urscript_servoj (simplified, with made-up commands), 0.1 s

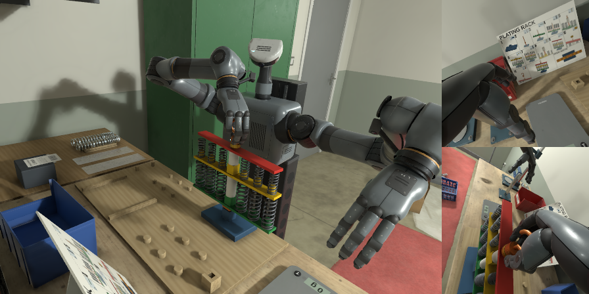R joints 111 43 -64 112 96 -68 45, 419 157 1208, 0 -1 -100, 56 83 -1, 28, tips 17 23 124, 25 67 125, 6 67 124, -13 40 67. L joints 35 88 -1 78 98 -85 6, 561 532 1173, 0 -26 -97, -100 1 0, 96, tips 17 13 122, 29 -106 123, 6 -107 125, -18 -107 121. Torso joints 621. Camera 1042 615 1486, -72 -59 -38, -65 76 6
right: servoj([1.9437, 0.7548, -1.1170, 1.9622, 1.6830, -1.1946, 0.7804])
right: rq_move(182)
right: set_thumb([0.017, 0.023, 0.124])
right: set_index([0.025, 0.067, 0.125])
right: set_middle([0.006, 0.067, 0.124])
right: set_ring([-0.013, 0.040, 0.067])
left: servoj([0.6196, 1.5359, -0.0216, 1.3661, 1.7096, -1.4772, 0.0982])
left: rq_move(0)
left: set_thumb([0.017, 0.013, 0.122])
left: set_index([0.029, -0.106, 0.123])
left: set_middle([0.006, -0.107, 0.125])
left: set_ring([-0.018, -0.107, 0.121])
set_torso([0.621])

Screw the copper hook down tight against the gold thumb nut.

right: servoj([1.9666, 0.7635, -1.1367, 1.9671, 1.6906, -1.1841, 0.8015])
right: rq_move(202)
right: set_thumb([0.017, 0.027, 0.124])
right: set_index([0.025, 0.062, 0.125])
right: set_middle([0.006, 0.062, 0.124])
left: servoj([0.6225, 1.5359, -0.0226, 1.3653, 1.7092, -1.4788, 0.0985])
